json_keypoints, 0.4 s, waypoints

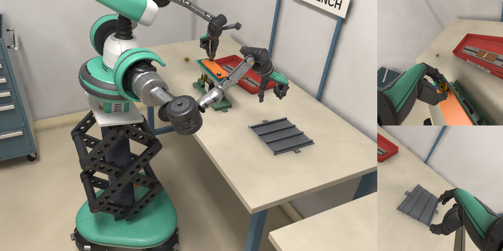R 491 -410 1074, 1 0 -100, 100 -1 1, 65, tips 15 6 125, 24 86 126, 6 87 125, -10 40 66, -21 39 59. L 488 66 1045, 0 1 -100, -19 -98 -1, 23, tips 16 -25 125, 24 -63 126, 6 -63 125, -10 -40 66, -22 -39 60. Base. Camera -279 -1309 1750, 35 73 -58, 91 -41 2
{"right": {"points": [489.8, -409.6, 1193.9, 448.2, -409.5, 1073.6, 533.2, -410.5, 1074.2], "thumb": [15.4, 6.4, 124.5], "index": [23.7, 86.2, 125.6], "middle": [6.3, 86.6, 125.4], "ring": [-9.7, 40.1, 66.3], "little": [-21.4, 39.4, 59.1]}, "left": {"points": [487.7, 65.5, 1165.3, 483.7, 45.3, 1045.2, 491.9, 87.3, 1045.4], "thumb": [15.7, -25.2, 124.8], "index": [24.3, -62.9, 125.8], "middle": [6.4, -63.1, 125.0], "ring": [-9.8, -40.0, 65.8], "little": [-21.5, -38.7, 59.8]}, "base": [0.0, 0.0, 0.000]}

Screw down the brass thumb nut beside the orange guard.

{"right": {"points": [489.6, -409.4, 1194.0, 447.8, -409.6, 1073.7, 533.3, -410.5, 1074.3], "thumb": [15.5, 5.8, 124.5], "index": [23.7, 86.4, 125.6], "middle": [6.3, 86.8, 125.4], "ring": [-9.7, 40.1, 66.4], "little": [-21.4, 39.5, 58.4]}, "left": {"points": [487.5, 64.7, 1165.3, 478.5, 56.3, 1045.2, 496.9, 75.0, 1045.4], "thumb": [15.9, -35.8, 122.8], "index": [23.5, -56.9, 123.8], "middle": [6.5, -60.0, 123.9], "ring": [-10.0, -40.7, 64.2], "little": [-21.0, -39.2, 57.3]}, "base": [0.6, 0.0, 0.000]}
